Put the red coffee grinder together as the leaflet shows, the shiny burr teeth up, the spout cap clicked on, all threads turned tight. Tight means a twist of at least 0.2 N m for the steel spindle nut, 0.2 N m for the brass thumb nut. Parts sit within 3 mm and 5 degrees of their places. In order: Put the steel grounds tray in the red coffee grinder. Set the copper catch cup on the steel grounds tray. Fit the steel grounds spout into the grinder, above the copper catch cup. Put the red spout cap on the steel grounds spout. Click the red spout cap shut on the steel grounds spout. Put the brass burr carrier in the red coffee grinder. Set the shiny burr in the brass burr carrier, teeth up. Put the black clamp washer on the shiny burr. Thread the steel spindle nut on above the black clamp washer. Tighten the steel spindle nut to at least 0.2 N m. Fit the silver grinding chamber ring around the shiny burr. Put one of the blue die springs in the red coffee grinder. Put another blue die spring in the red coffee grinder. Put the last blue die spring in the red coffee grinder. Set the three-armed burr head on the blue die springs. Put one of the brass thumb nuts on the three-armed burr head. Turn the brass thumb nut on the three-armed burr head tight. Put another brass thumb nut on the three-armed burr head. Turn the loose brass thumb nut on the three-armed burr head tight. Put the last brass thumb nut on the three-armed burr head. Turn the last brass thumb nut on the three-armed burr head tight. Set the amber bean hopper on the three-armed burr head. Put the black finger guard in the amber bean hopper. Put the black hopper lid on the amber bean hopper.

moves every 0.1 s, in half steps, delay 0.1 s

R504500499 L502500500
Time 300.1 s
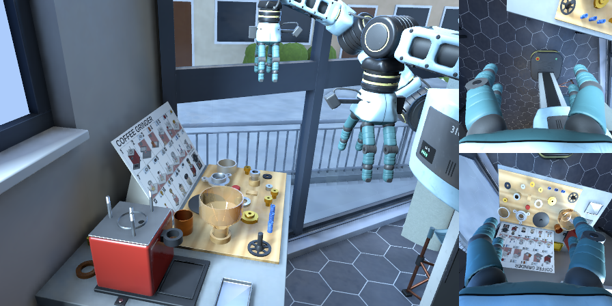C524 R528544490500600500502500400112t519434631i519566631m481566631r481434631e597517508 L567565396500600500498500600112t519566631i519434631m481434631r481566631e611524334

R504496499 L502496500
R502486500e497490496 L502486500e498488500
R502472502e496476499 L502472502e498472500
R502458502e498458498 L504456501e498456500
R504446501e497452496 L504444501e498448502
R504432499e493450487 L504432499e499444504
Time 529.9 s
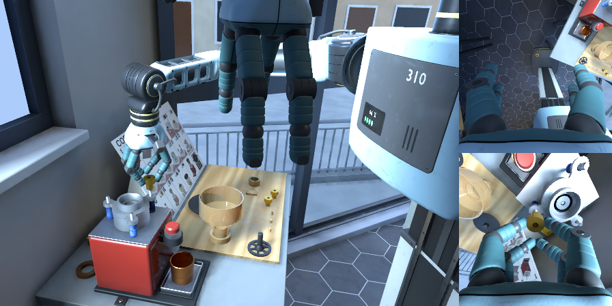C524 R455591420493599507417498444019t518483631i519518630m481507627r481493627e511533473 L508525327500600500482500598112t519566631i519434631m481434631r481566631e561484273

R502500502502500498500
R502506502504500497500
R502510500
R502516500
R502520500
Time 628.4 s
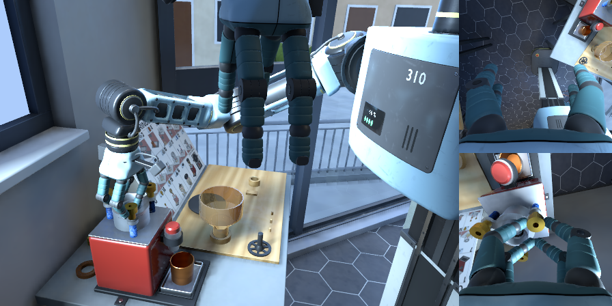C524 R450595396491599504455500411022t518482631i519520631m481506627r481492628e509559445 L508525327500600500482500598112t519566631i519434631m481434631r481566631e561483273

R505500503502518500500t500494500i500506500m500512502r500490502
Rt500497500i500505500m500513503r500489503
Ri500501500m500512503r500490503
hold
R500494498500474500500i500498500r500496501
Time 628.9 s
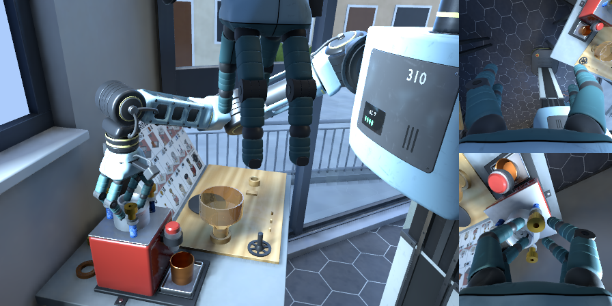C524 R450596396492599506442500418033t518476631i519525631m481520630r481480631e509559444 L508525327500600500482500598112t519566631i519434631m481434631r481566631e561483273

R498490490500428500500m500503501
R497486484498386500500
R498488482500362500500m500501500r500499500
R502492481500354500500
R506496480500352500500
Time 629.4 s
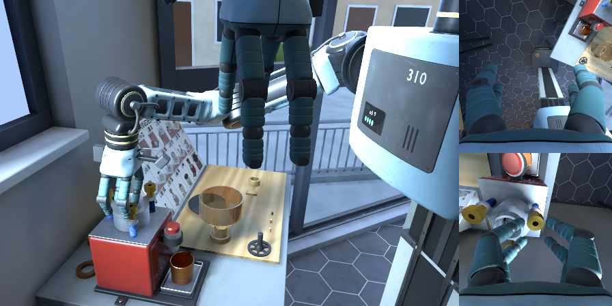C524 R449594393490599500503500400031t518476631i519524631m481523631r481477631e508556446 L508525327500600500482500598112t519566631i519434631m481434631r481566631e561483273

R511498482500352500500
R515498485500354500500
R518498488500354500500
R521498492500352498500
R524498495500352498500
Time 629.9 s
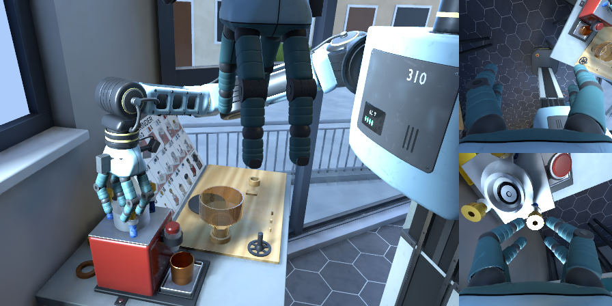C524 R452594390495600491589501455031t518476631i519524631m481523631r481477631e507552449 L508525327500600500482500598112t519566631i519434631m481434631r481566631e561483273

R522498500498352500500e496492499
R523498504498352500500e496490499
R522498510500352500500e493488497
R519498515500352500500
R518498517500352500500
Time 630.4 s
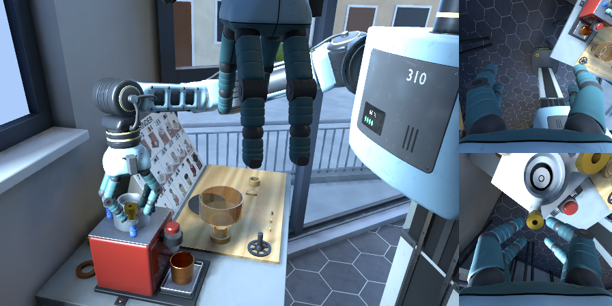C524 R456594390506600492581500558031t518476631i519524631m481523631r481477631e506549450 L508525327500600500482500598112t519566631i519434631m481434631r481566631e561483273

R514498518500354500500
R510498520500354500500
R504500522500352500500
R500498522500352500500
R496498521500352500500
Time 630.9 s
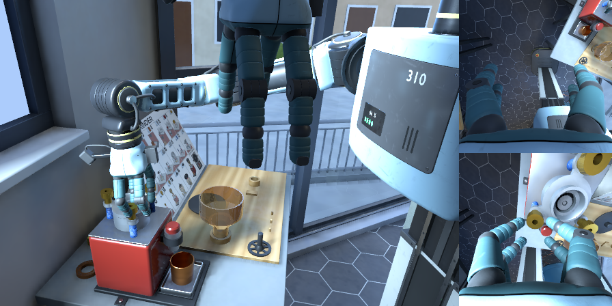C524 R458594394510600500498500600031t518476631i519524631m481523631r481477631e504545450 L508525327500600500482500598112t519566631i519434631m481434631r481566631e561484273

R492498520500352500500
R487498517500352500500
R484498513500352500500
R483500507500352500500
R482502503502352500500
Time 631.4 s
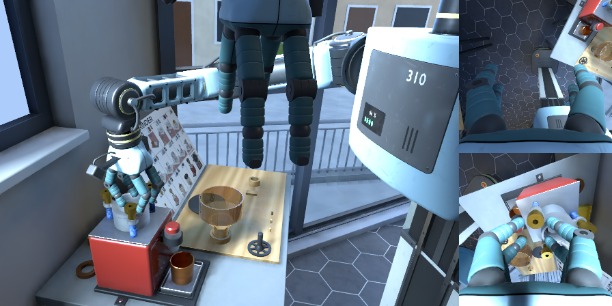C524 R455593398503600509406500535031t518477631i519524631m481523631r481477631e503541451 L508525327500600500482500598112t519566631i519434631m481434631r481566631e561484273

R482504500502352500500t501505500i500495500m500495500r500505500
R481504496500354500500
R485504495500380500500t500505500i500495500r500505500
R491500496500424500500t500505500i500495500m500495500r500505500
Rt500505498i500491497m500492497r500508497
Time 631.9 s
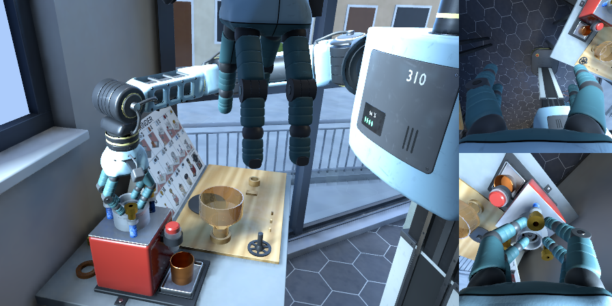C524 R451594397495599509416500445023t519481631i519520631m481519631r481481631e503539452 L508525327500600500482500598112t519566631i519434631m481434631r481566631e561484273

Rt500516493i500473487m500475488r500525488
R502500502t500526486i500460475m500464477r500536477
Ri500461475m500471481r500529480
Rt500525487i500462477m500476485r500524484
Rt500524488i500463478m500478486r500523485
Rt500523489i500464479m500479487r500522486
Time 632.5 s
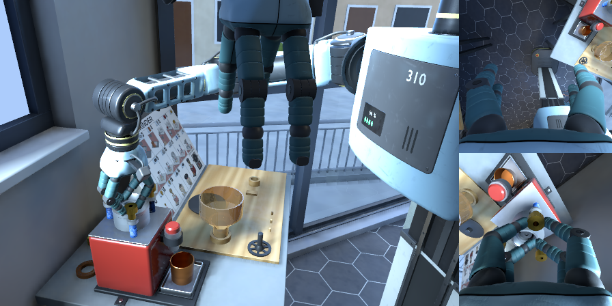C524 R451595397493599508425500433018t519484630i519518631m481505626r481495627e503538452 L508525327500600500482500598112t519566631i519434631m481434631r481566631e561484273

R502496502t500522490i500465480m500480487r500521487
Ri500466481m500481488r500520488
Rt500521491i500466482m500481489
Ri500467482m500482489r500519489
Rt499520491i500468483m500483490r500518489
Ri500469484r500517490
R504496501500508500500t500519492i500470485m500484491r500516491
R509496504500546500500t500518492m500485491e501510494
R516496507498590500500i500471485r500515491
R520496508498624500500t500518493i500471486m500486492
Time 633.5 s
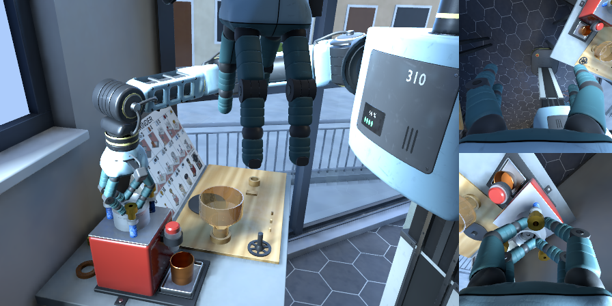C524 R451595397494599509417500444018t519484630i519518631m481505627r481495627e503539452 L508525327500600500482500598112t519566631i519434631m481434631r481566631e561484273

R524498506500638500500
R525498501500644500500
R524496497500644500500i500472486r500514492
R521498494500644500500t500517493i500473487m500487493r500513493
R518498490500644500500t500516493
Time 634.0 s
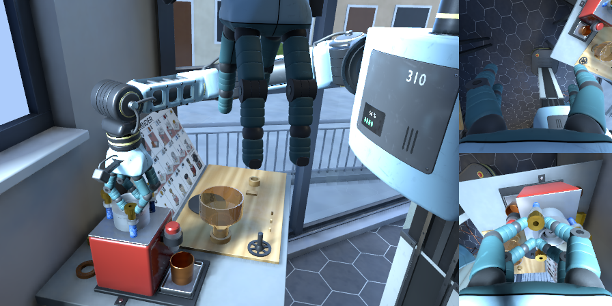C524 R456595398504599509408500540018t518484630i519518631m481505627r481495627e503542451 L508525326500600500482500598112t519566631i519434631m481434631r481566631e561484273

R516498487500644500500i500474488m500488494
R513496483500644500500r500512493
R509496482500644500500t500516494r500512494e507524493
R505498483500644500500e507524495
R500498482500644500500
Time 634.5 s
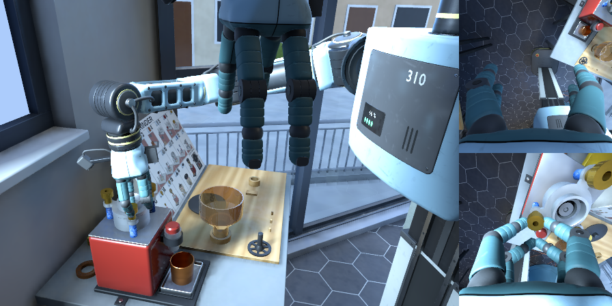C524 R458595394510599501489500599018t518483631i519517631m481506627r481495627e504545450 L508525326500600500482500598112t519566631i519434631m481434631r481566631e561484273

R497498482500644500500i500476489m500489494r500511494
R493498485500644500500t500516494m500490495
R489498488500644502500t500515494i500477490r500510495
R486498491500644502500i500478490m500491495
R485498495500644500500
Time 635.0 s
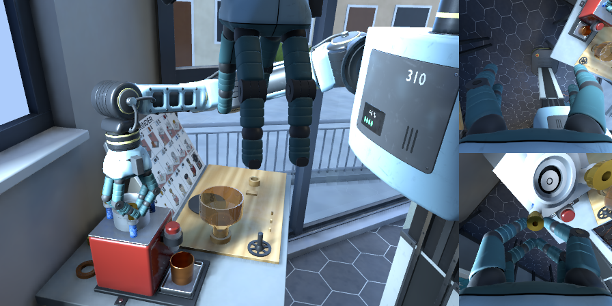C524 R457595390507599492574500567018t518483631i519517631m481506627r481494627e505549450 L508525326500600500482500598112t519566631i519434631m481434631r481566631e561483273

R484498499500644500500
R482498503500644500500
R483498507500644500500e504518489
R486496511500644500500e506520487
R487496515500644500500
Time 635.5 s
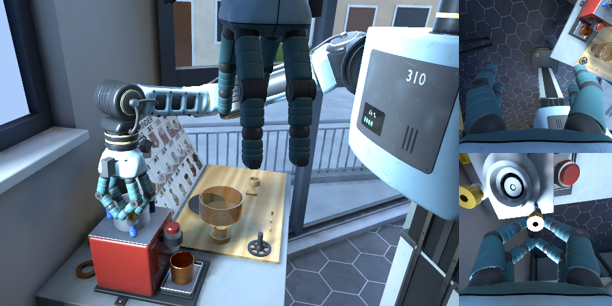C524 R452595389496599490591500459018t518483631i519517631m481506627r481494627e507552450 L508525326500600500482500598112t519566631i519434631m481434631r481566631e561484273

R489498518502642500500
R494498520502642502500
R498498521502644502500t501511496i499483493m500493497r500507496
R502496522500644502500t500504499i500494498m500498499r500502499
R506496521500636500500t500499500i500501500m500501500r500499500
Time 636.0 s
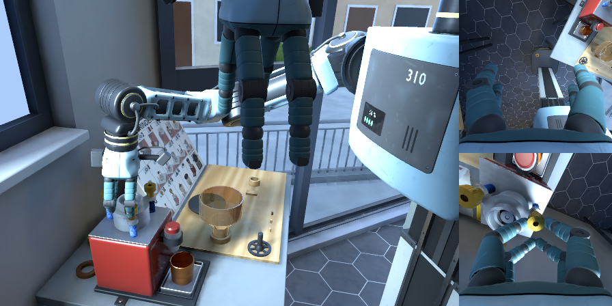C524 R449595393490599499510500400019t518483631i519518631m481506627r481494627e508556447 L508525326500600500482500598112t519566631i519434631m481434631r481566631e561483273

R507498515500596500500t500497500i500503500m500503500r500497500
R504498509500552500500t500495500i500504500m500505500r500495500
Rt500493500i500505499m500511502r500489502
Rt500496500i500504500m500512503r500488503
Ri500501500m500511503r500489503
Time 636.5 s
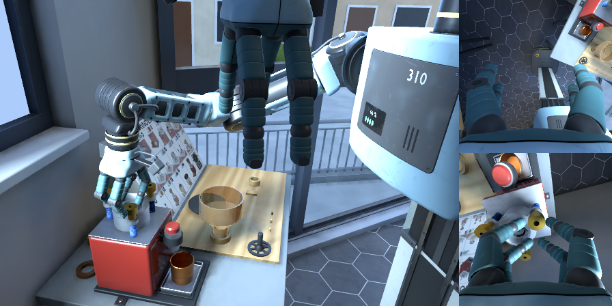C524 R450595396491599504457500410031t518477631i519524631m481514628r481486628e508558445 L508525327500600500482500598112t519566631i519434631m481434631r481566631e561483273

Rt501500500i500499500
R501498496500474500500m500504501r500496501
R500496490500430500500
R501494484500390500500
R502492481500366500500r500499500
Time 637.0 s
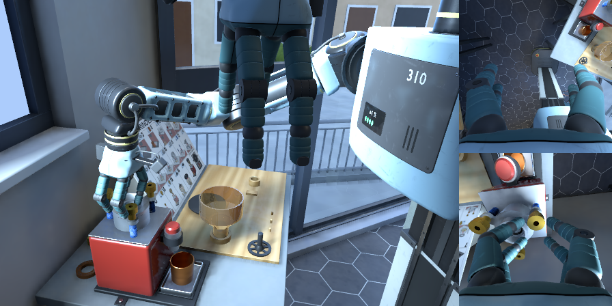C524 R449594395490600502479500402032t519476631i519524631m481522631r481478631e508557446 L508525327500600500482500598112t519566631i519434631m481434631r481566631e561483273

R506494480500360500500
R509494482498358500500m500501500
R513498485500356500500e497490507
R516498487498356500500
R520498490500356500500
